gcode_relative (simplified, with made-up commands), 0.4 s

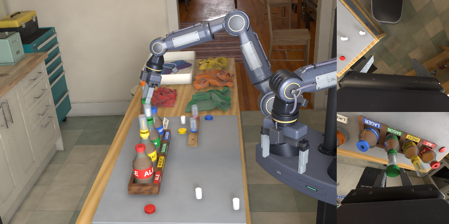R 378 -598 1150, 32 -14 -94, 39 92 0, 39. L 429 120 1189, 0 0 -100, 0 100 0, 110. Base. Camera 1246 708 1829, -54 -72 -43, -77 63 -9

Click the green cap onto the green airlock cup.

T1 G91 G1 X-0.3 Y0.7 Z-3.5 A0.0 B0.0 C0.0 S23.2
T2 G91 G1 X0.2 Y-0.4 Z0.0
